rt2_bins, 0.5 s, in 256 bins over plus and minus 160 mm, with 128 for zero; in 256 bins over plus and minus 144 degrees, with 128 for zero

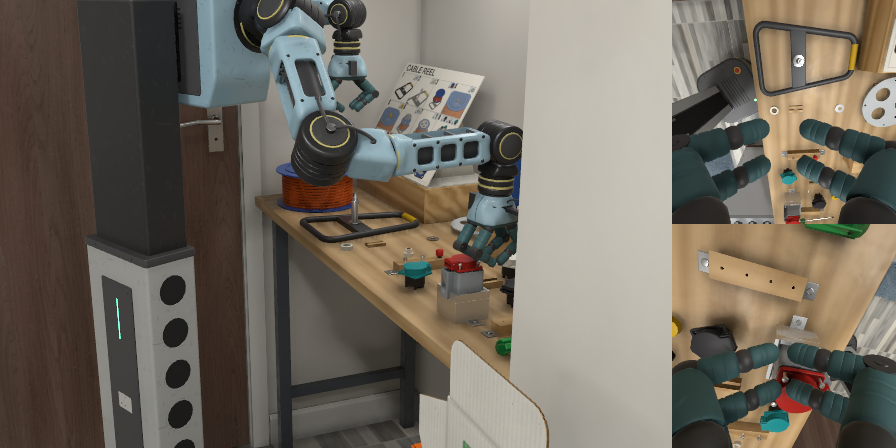R 245 -545 100, -2 5 -100, -99 15 3, 5, tips 19 -11 109, 19 10 109, -19 9 109, -19 -10 109. L 439 -15 290, 0 1 -100, 89 -46 0, 22, tips 19 19 109, 19 -19 109, -19 -19 109, -19 19 109. Base. Camera -914 -1341 575, 68 68 -28, 71 -71 -1

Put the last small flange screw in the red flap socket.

0 128 128 134 128 128 128 223 128 128 128 128 128 128 128 128 128 128 128 128 128 128 128 128 128 128 204 128 128 128 128 128 128 128 128 128 128 128 128 128 128 128
